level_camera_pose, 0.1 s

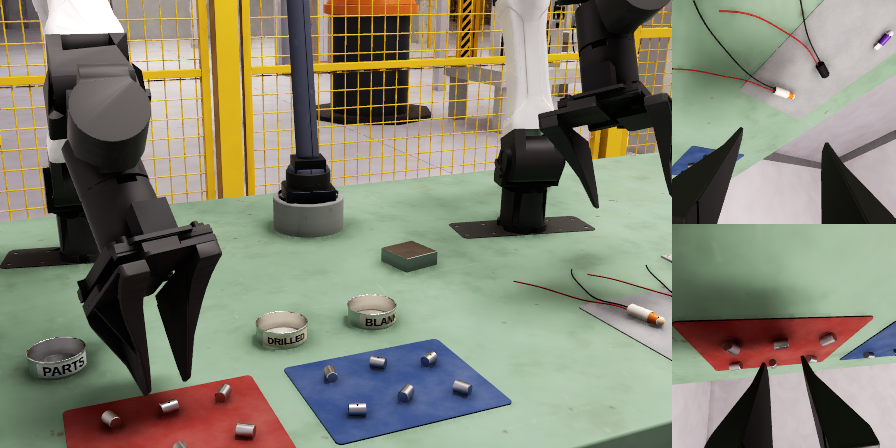R -139 302 548, 42 76 -50, 77 0 64, 32. L 315 213 780, 2 86 -51, 81 -31 -50, 75. Camera 337, 0 31 95, 100 0 0
R465576387542576450577500564032 L579553445502586449581469450075

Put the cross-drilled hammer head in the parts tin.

R465577387540574446580501560032
